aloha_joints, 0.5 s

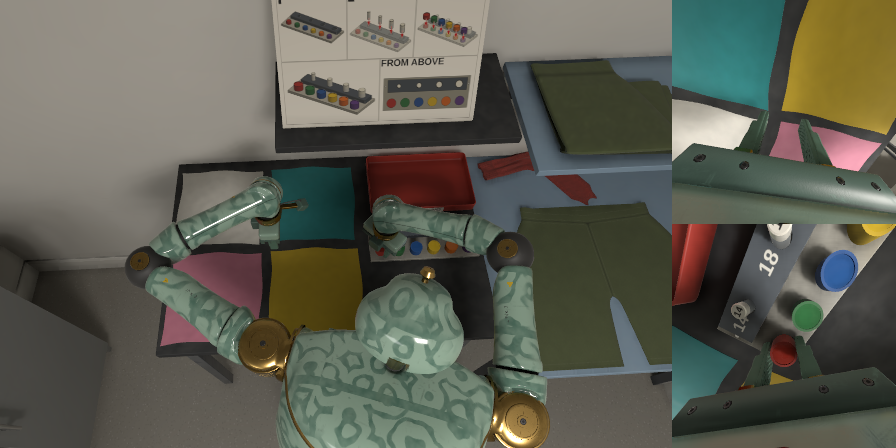R joints 119 -5 -113 80 130 -81 130, 510 73 29, 1 0 -100, -46 -89 -1, 31. L joints 111 78 -89 124 131 -115 12, 438 356 97, 0 0 -100, -95 -31 0, 43. Torso joints 172. Base. Camera -35 61 1197, 45 12 -89, 26 -96 0
[1.932, 1.364, -1.548, 2.160, 2.293, -2.004, 0.207, 0.39, 2.081, -0.084, -1.977, 1.395, 2.266, -1.420, 2.267, 0.28, 0.172, 0.000, 0.000, 0.000]

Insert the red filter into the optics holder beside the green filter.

[1.932, 1.362, -1.548, 2.157, 2.294, -2.005, 0.206, 0.39, 2.065, -0.087, -1.983, 1.389, 2.253, -1.412, 2.258, 0.24, 0.172, 0.000, 0.000, 0.000]
